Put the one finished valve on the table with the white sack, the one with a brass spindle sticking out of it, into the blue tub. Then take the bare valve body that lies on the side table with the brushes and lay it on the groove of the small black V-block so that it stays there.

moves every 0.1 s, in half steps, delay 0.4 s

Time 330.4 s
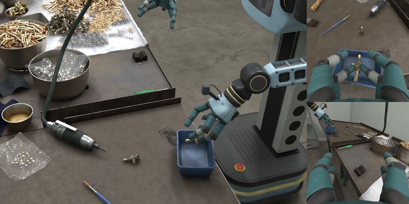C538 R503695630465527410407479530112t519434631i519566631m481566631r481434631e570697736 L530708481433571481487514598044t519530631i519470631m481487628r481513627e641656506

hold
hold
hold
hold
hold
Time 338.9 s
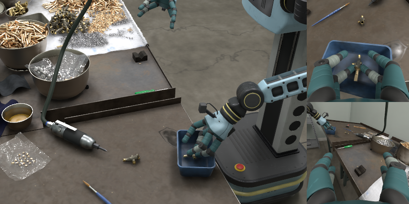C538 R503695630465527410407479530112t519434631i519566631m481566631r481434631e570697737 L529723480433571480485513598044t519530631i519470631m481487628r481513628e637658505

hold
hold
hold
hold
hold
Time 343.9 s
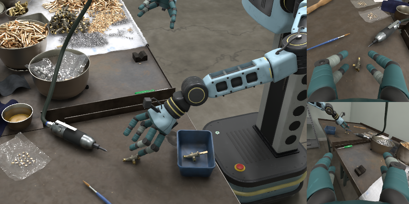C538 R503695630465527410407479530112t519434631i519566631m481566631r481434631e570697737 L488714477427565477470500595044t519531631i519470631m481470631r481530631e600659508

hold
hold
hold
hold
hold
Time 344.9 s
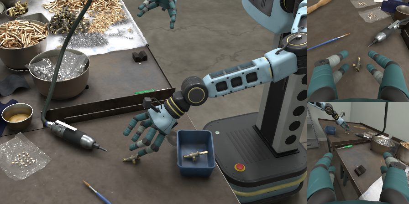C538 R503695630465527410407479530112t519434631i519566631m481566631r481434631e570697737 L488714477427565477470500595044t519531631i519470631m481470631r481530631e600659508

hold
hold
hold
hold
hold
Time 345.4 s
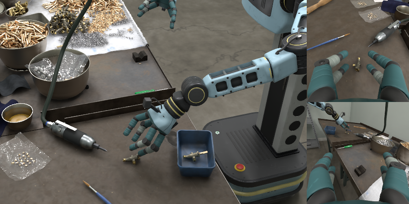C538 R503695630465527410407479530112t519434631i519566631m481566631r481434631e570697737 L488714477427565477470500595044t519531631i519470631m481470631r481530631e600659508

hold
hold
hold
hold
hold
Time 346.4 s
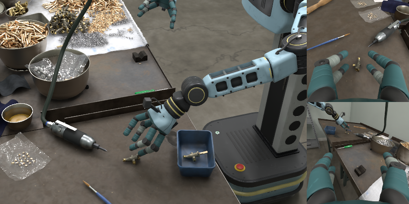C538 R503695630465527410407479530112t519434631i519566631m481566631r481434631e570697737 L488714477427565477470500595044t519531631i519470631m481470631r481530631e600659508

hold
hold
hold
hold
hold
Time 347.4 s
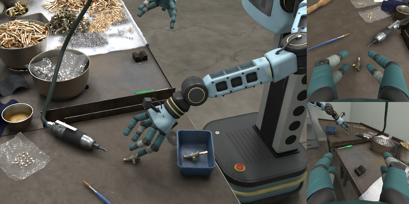C538 R503695630465527410407479530112t519434631i519566631m481566631r481434631e570697737 L488714477427565477470500595044t519531631i519470631m481470631r481530631e600659508

hold
hold
hold
hold
hold
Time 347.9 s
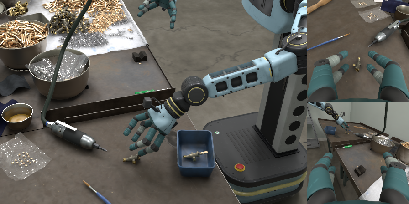C538 R503695630465527410407479530112t519434631i519566631m481566631r481434631e570697737 L488714477427565477470500595044t519531631i519470631m481470631r481530631e600659508

hold
hold
hold
hold
hold
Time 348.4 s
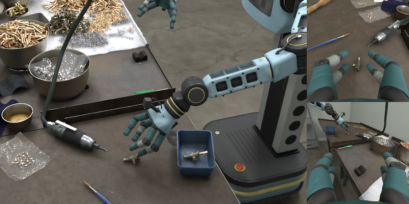C538 R503695630465527410407479530112t519434631i519566631m481566631r481434631e570697737 L488714477427565477470500595044t519531631i519470631m481470631r481530631e600659508

hold
hold
hold
hold
hold
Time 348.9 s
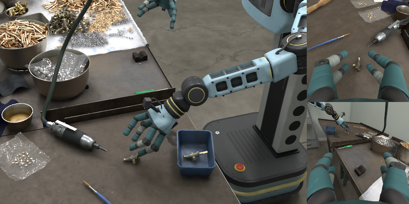C538 R503695630465527410407479530112t519434631i519566631m481566631r481434631e570697737 L488714477427565477470500595044t519531631i519470631m481470631r481530631e600659508

hold
hold
hold
hold
hold
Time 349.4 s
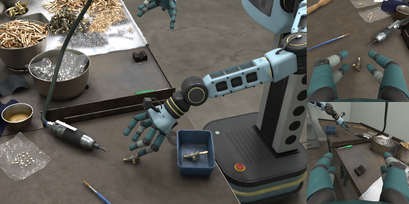C538 R503695630465527410407479530112t519434631i519566631m481566631r481434631e570697737 L488714477427565477470500595044t519531631i519470631m481470631r481530631e600659508

hold
hold
hold
hold
hold
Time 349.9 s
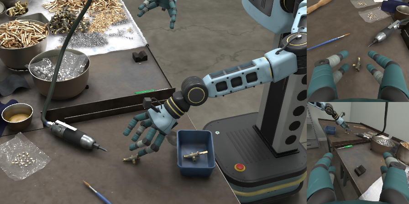C538 R503695630465527410407479530112t519434631i519566631m481566631r481434631e570697737 L488714477427565477470500595044t519531631i519470631m481470631r481530631e600659508

hold
hold
hold
hold
hold
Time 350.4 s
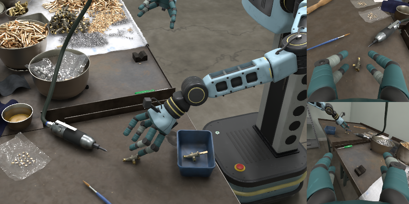C538 R503695630465527410407479530112t519434631i519566631m481566631r481434631e570697737 L488714477427565477470500595044t519531631i519470631m481470631r481530631e600659508

hold
hold
hold
hold
hold
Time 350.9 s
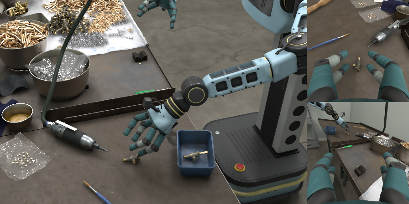C538 R503695630465527410407479530112t519434631i519566631m481566631r481434631e570697737 L488714477427565477470500595044t519531631i519470631m481470631r481530631e600659508

hold
hold
hold
hold
hold
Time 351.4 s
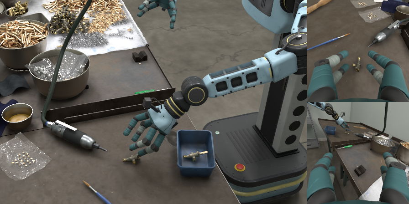C538 R503695630465527410407479530112t519434631i519566631m481566631r481434631e570697737 L488714477427565477470500595044t519531631i519470631m481470631r481530631e600659508

hold
hold
hold
hold
hold
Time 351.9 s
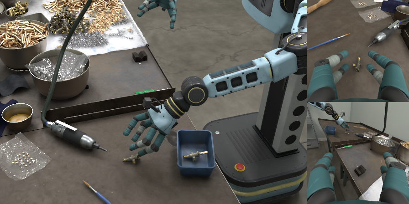C538 R503695630465527410407479530112t519434631i519566631m481566631r481434631e570697737 L488714477427565477470500595044t519531631i519470631m481470631r481530631e600659508

L497516501499498502500
L494536498
L492550497498498503500
L495550497498498503500
L498540499
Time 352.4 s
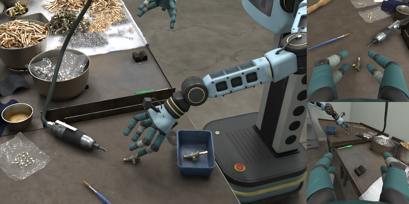C538 R503695630465527410407479530112t519434631i519566631m481566631r481434631e570697737 L488714477427565477470500595044t519531631i519470631m481470631r481530631e600659508

L502530501
L502516501
hold
hold
hold
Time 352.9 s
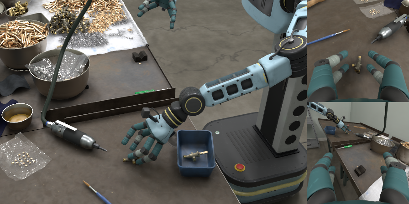C538 R503695630465527410407479530112t519434631i519566631m481566631r481434631e570697737 L486723477427563475468500595044t519531631i519470631m481470631r481530631e596663510

hold
hold
hold
hold
hold
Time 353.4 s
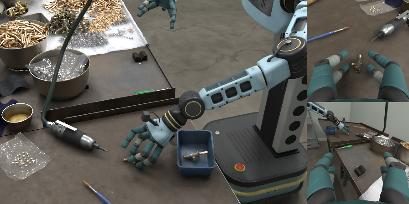C538 R503695630465527410407479530112t519434631i519566631m481566631r481434631e570697737 L486726477426563475468500595044t519531631i519470631m481470631r481530631e596664510

hold
hold
hold
hold
hold
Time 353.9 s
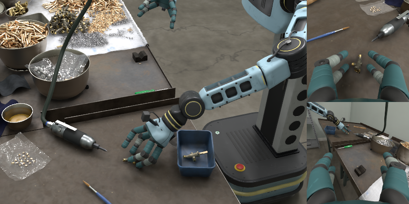C538 R503695630465527410407479530112t519434631i519566631m481566631r481434631e570697737 L486726477427563475468500595044t519531631i519470631m481470631r481530631e596664510

hold
Lm500507501r500494501
Lm500513497r500487497
Lm500513497r500487497
Lm500513496r500487496
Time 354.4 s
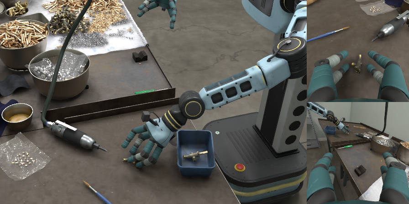C538 R503695630465527410407479530112t519434631i519566631m481566631r481434631e570697737 L486726477427563475468500595044t519531631i519470631m481470631r481530631e596664510

Lm500513496r500487496
Lm500512495r500488495
Lm500512495r500488495
Lr500488495
Lr500488494
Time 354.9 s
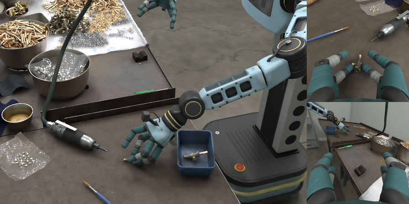C538 R503695630465527410407479530112t519434631i519566631m481566631r481434631e570697737 L486726477427563475468500595044t519531631i519470631m481483629r481517629e596664510

hold
hold
Lr500489495
hold
hold
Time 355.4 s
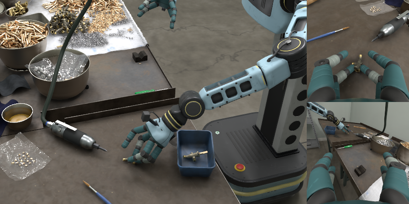C538 R503695630465527410407479530112t519434631i519566631m481566631r481434631e570697737 L486726477427563475468500595044t519531631i519470631m481486628r481512627e596664510

hold
hold
hold
hold
hold
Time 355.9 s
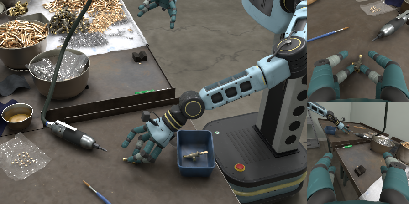C538 R503695630465527410407479530112t519434631i519566631m481566631r481434631e570697737 L486726477427563475468500595044t519531631i519470631m481486628r481512627e596664510

hold
hold
hold
hold
hold
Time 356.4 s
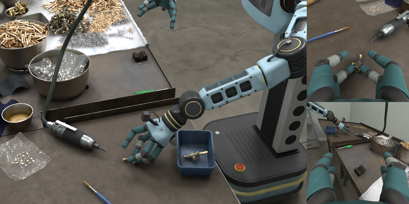C538 R503695630465527410407479530112t519434631i519566631m481566631r481434631e570697737 L486726477427563475468500595044t519531631i519470631m481486628r481512627e596664510

hold
hold
hold
hold
hold
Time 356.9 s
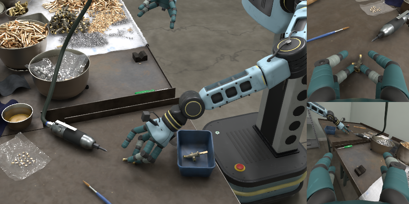C538 R503695630465527410407479530112t519434631i519566631m481566631r481434631e570697737 L486726477427563475468500595044t519531631i519470631m481486628r481512627e596664510

hold
hold
hold
hold
hold
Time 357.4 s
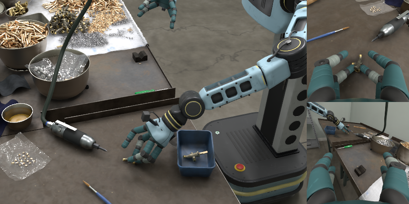C538 R503695630465527410407479530112t519434631i519566631m481566631r481434631e570697737 L486726477427563475468500595044t519531631i519470631m481486628r481512627e596664510

hold
hold
hold
hold
hold
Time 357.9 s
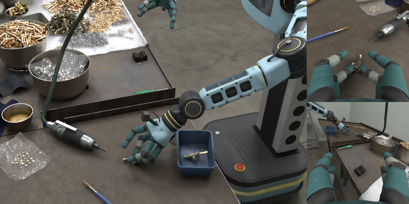C538 R503695630465527410407479530112t519434631i519566631m481566631r481434631e570697737 L486726477427563475468500595044t519531631i519470631m481486628r481512627e596664510

hold
hold
hold
hold
hold
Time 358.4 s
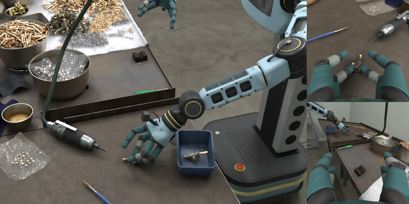C538 R503695630465527410407479530112t519434631i519566631m481566631r481434631e570697737 L486726477427563475468500595044t519531631i519470631m481486628r481512627e596664510

hold
hold
hold
hold
hold
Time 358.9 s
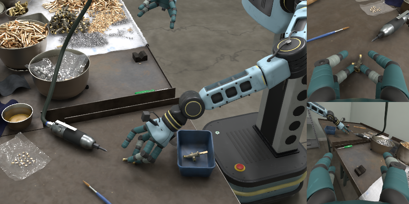C538 R503695630465527410407479530112t519434631i519566631m481566631r481434631e570697737 L486726477427563475468500595044t519531631i519470631m481486628r481512627e596664510

hold
hold
hold
hold
hold
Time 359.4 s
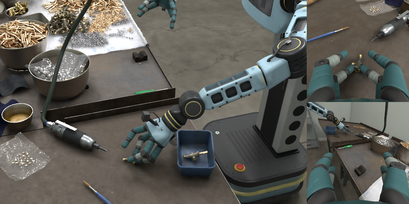C538 R503695630465527410407479530112t519434631i519566631m481566631r481434631e570697737 L486726477427563475468500595044t519531631i519470631m481486628r481512627e596664510

hold
L502486504
L503472509500504500500
L505454522500508500500
L507444540503514499500
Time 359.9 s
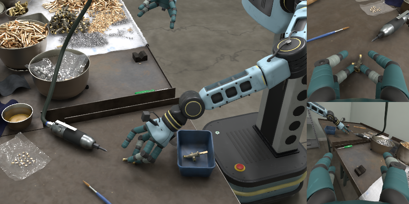C538 R503695630465527410407479530112t519434631i519566631m481566631r481434631e570697737 L486726477427563475468500595044t519531631i519470631m481486628r481512627e596664510

L510438569503520499500
L512440591503528499500e536470485
L514446614501536498500e535472487
L514452626501540498500
L514460636502544497500
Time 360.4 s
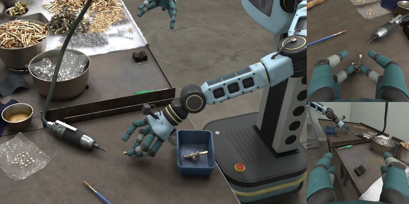C538 R503695630465527410407479530112t519434631i519566631m481566631r481434631e570697737 L487720479426563478472500596044t519531631i519470631m481486628r481512627e599661509

L512466639504546498500
L511474641503550499500
L509478640501550498500
L509482640500552500500
L509484640500552500500
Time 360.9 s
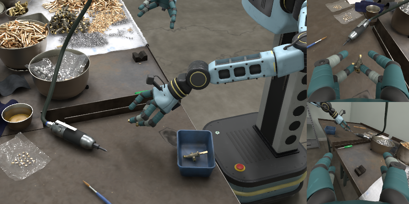C538 R503695630465527410407479530112t519434631i519566631m481566631r481434631e570697737 L489709502423564497495500600044t519531631i519470631m481486628r481512627e606656506

L509488640501552503500e474502507
L508490641501550503500e465500510
L507494640501550506500
L507496643501550506500
L504498644501548506500
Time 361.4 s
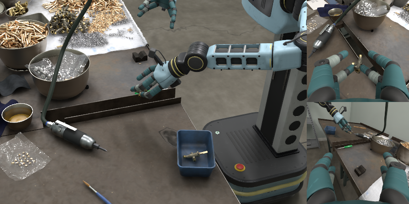C538 R503695630465527410407479530112t519434631i519566631m481566631r481434631e570697737 L491704532427565523530500595044t519530631i519470631m481486628r481512627e605656506

L504500644501546506500
L504504644501542506500
L504506641500538507500e437512535
L504512636500534507500e436512540
L503516628501528506500e434516546
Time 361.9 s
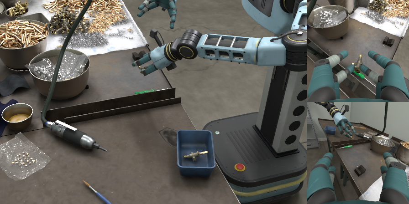C538 R503695630465527410407479530112t519434631i519566631m481566631r481434631e570697737 L492703559437563545559501580044t519531631i519470631m481486628r481512627e597657509

L502522614502520504500e444512542
L501524594e454506537
L502528566e467506529
L504526541
L504520519
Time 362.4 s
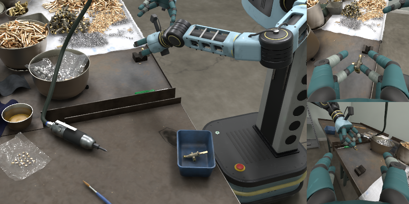C538 R503695630465527410407479530112t519434631i519566631m481566631r481434631e570697737 L493705592451561563581505559044t519531631i519470631m481486628r481512627e584660516

hold
hold
hold
hold
hold
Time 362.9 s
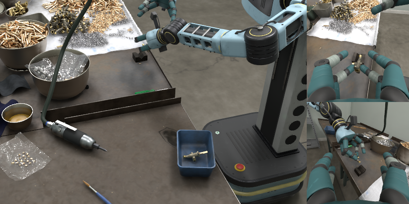C538 R503695630465527410407479530112t519434631i519566631m481566631r481434631e570697737 L493710606454560566584505555044t519531631i519470631m481486628r481512627e577662522

hold
hold
hold
hold
hold
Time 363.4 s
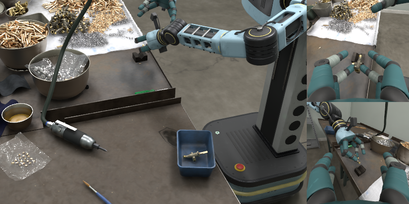C538 R503695630465527410407479530112t519434631i519566631m481566631r481434631e570697737 L493711606454560565583505555044t519531631i519470631m481486628r481512627e576662523

hold
hold
hold
hold
hold
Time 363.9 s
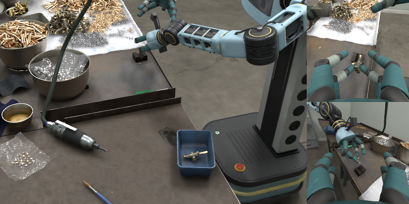C538 R503695630465527410407479530112t519434631i519566631m481566631r481434631e570697737 L493711606453560565583505555044t519531631i519470631m481486628r481512627e576662523

hold
hold
hold
hold
hold
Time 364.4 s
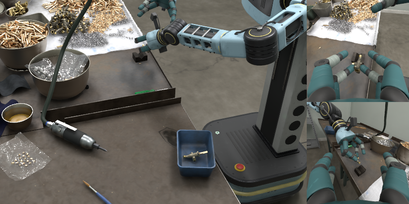C538 R503695630465527410407479530112t519434631i519566631m481566631r481434631e570697737 L493711606453560565583505555044t519531631i519470631m481486628r481512627e577662523

hold
hold
hold
hold
hold
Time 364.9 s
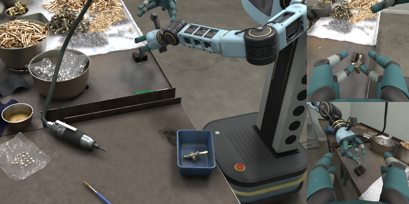C538 R503695630465527410407479530112t519434631i519566631m481566631r481434631e570697737 L493711606453560565583505555044t519531631i519470631m481486628r481512627e576662523

hold
hold
L493504510
L484512521499500502500
L478522531
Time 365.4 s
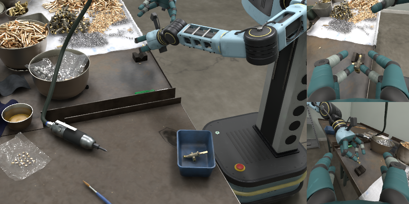C538 R503695630465527410407479530112t519434631i519566631m481566631r481434631e570697737 L493711606453560565583505555044t519531631i519470631m481486628r481512627e576662523

L479530529
L483534522
L491534513
L497526505
L502520501
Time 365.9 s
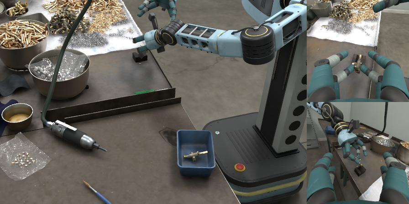C538 R503695630465527410407479530112t519434631i519566631m481566631r481434631e570697737 L491713609453560565584505555044t519531631i519470631m481486628r481512627e574663525

hold
hold
hold
hold
hold
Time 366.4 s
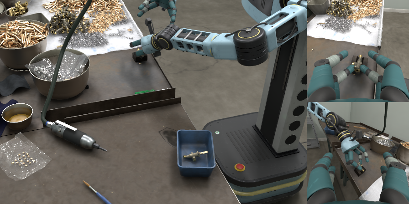C538 R503695630465527410407479530112t519434631i519566631m481566631r481434631e570697737 L488720612453560565583505555044t519531631i519470631m481486628r481512627e571667529

hold
hold
hold
hold
hold
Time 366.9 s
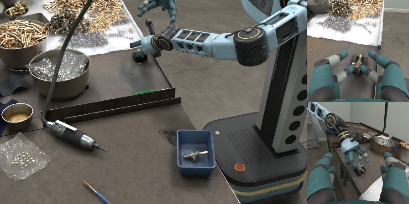C538 R503695630465527410407479530112t519434631i519566631m481566631r481434631e570697737 L488720612453560565583506555044t519531631i519470631m481486628r481512627e571667529

hold
hold
hold
hold
hold
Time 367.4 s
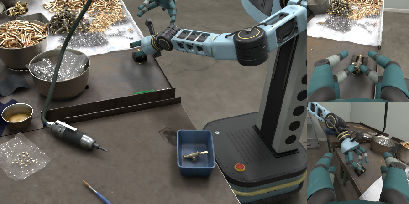C538 R503695630465527410407479530112t519434631i519566631m481566631r481434631e570697737 L488720612453560565583506555044t519531631i519470631m481486628r481512627e571667529

hold
hold
hold
hold
hold
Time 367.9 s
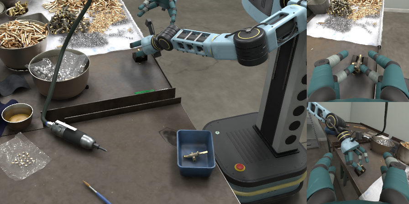C538 R503695630465527410407479530112t519434631i519566631m481566631r481434631e570697737 L488720612453560565583506555044t519531631i519470631m481486628r481512627e571667529

hold
hold
hold
hold
hold
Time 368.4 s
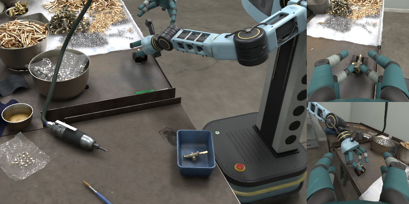C538 R503695630465527410407479530112t519434631i519566631m481566631r481434631e570697737 L488720612453560565583506555044t519531631i519470631m481486628r481512627e571667529

hold
hold
hold
hold
hold
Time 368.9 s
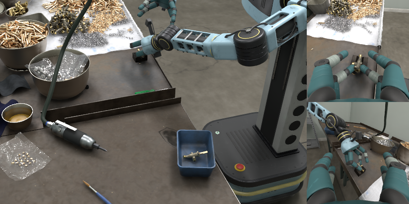C538 R503695630465527410407479530112t519434631i519566631m481566631r481434631e570697737 L488720612453560565583506555044t519531631i519470631m481486628r481512627e571667529

hold
hold
hold
hold
hold
